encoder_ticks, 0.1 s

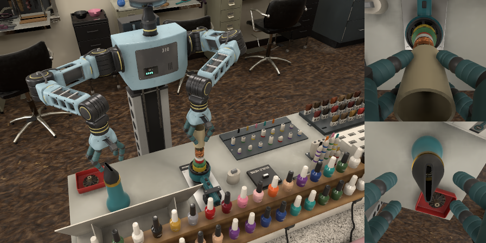R joints 100 66 -94 97 -85 95 -74, 481 -346 235, 0 0 -100, 25 -97 0, 58, tips 18 -37 131, 19 37 131, -19 37 131, -19 -37 131. L joints 108 7 -107 70 -68 82 -36, 515 -10 230, 0 0 -100, -9 -100 0, 23, tips 19 19 130, 19 -20 131, -19 -21 131, -19 21 131. Torso joints 696. Base. Camera 1233 -399 929, -72 33 -61, 44 90 -4
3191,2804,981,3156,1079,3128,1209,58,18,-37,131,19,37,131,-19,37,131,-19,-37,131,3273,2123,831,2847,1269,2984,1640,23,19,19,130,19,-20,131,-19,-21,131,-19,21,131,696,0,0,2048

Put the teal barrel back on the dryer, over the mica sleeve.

3187,2810,979,3155,1073,3125,1199,58,19,-37,131,19,37,131,-19,37,131,-19,-37,131,3273,2125,831,2848,1268,2983,1640,8,19,6,126,19,1,122,-18,1,122,-19,0,122,696,0,0,2048
